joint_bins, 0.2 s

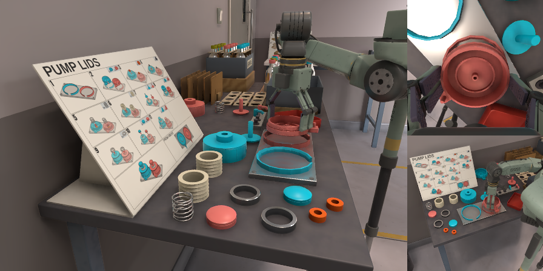R joints 64 99 -65 139 115 -99 38, 511 34 64, 0 0 -100, 64 -77 0, 102. Torso joints 571. Base. Camera 712 797 315, 4 -94 -35, -100 -3 -2

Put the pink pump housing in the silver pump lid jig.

128 127 122 131 123 132 131 210 128 128 128 128
